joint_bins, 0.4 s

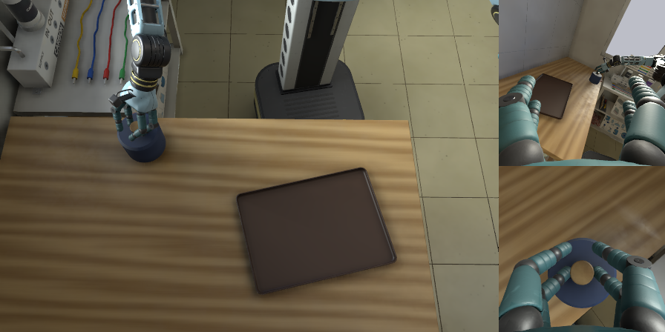R joints 71 120 -93 118 -126 48 -24, 332 -620 123, 39 -43 -82, -74 -67 0, 24, tips 19 -20 131, 19 20 131, -19 21 131, -19 -21 131. L joints 28 37 3 97 -60 86 -123, 483 190 349, 10 -99 -7, -93 -12 34, 112, tips 19 66 131, 19 -66 131, -19 -66 131, -19 66 131. Torso joints 634. Base. Camera 810 -411 1030, -34 6 -94, 17 99 1

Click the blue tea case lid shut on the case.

127 127 126 127 126 126 130 123 128 116 128 128 140 128 128 143 129 128 113 129 128 128 128 128 128 128 128 255 128 128 128 128 128 128 128 128 128 128 128 128 128 128 128 128
